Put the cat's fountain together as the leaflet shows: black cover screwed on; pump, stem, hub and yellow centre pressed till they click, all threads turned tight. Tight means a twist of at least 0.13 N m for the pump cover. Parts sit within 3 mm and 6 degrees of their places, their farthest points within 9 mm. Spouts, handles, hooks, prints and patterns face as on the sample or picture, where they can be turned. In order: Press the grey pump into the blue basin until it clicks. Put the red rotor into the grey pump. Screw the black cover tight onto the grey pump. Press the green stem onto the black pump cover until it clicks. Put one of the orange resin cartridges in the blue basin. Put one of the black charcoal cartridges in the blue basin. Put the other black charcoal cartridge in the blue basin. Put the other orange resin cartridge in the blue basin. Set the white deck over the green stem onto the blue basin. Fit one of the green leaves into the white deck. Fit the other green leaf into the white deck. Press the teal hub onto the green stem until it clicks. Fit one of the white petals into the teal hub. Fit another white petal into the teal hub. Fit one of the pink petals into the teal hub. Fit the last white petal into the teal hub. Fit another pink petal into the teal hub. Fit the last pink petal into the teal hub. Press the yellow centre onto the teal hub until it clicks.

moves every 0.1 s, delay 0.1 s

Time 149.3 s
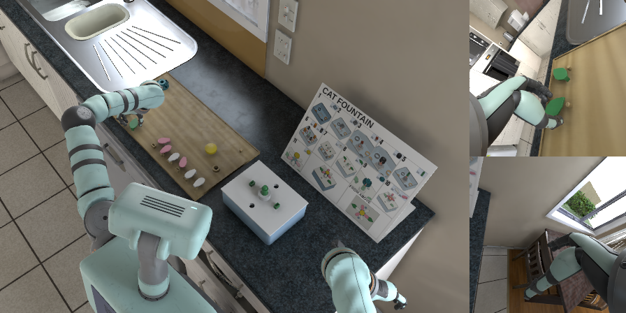C554 R573749336500600500600500493081t513490603i518589604m503590605e556727266 L407813517499600500599500483038t513487605i520436605m505436605e390741456

Lt500496500i500505500m500505500
Lt500496500i500505500m500505500
Lt500495500i500505500m500505500
Lt499500500i500506500m500505500
Lt500496499i500502499m500502499
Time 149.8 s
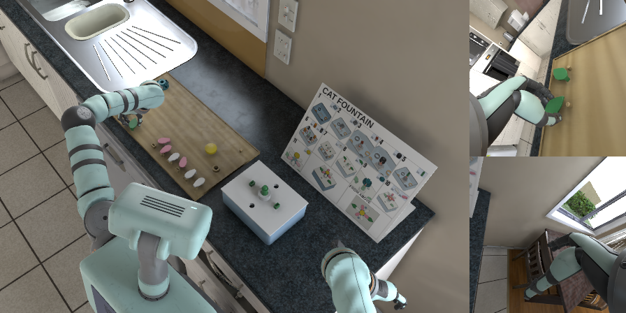C554 R573749336500600500600500493081t513490603i518589604m503590605e556727266 L407813517499600500599500483026t513482605i520443606m505443605e390741456

Lt501487497i499504498m500504498
Lt502479495i499507498m499506497
Lt502480495i499508498m499508497
Li499510498m500509497
Li499511497
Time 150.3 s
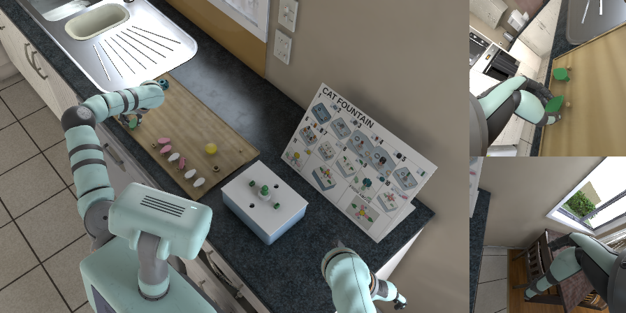C554 R573749336500600500600500493081t513490603i518589604m503590605e556727266 L407813517499600500599500483023t513480604i520443605m505444605e390741456

hold
hold
hold
L500491499
L500484498
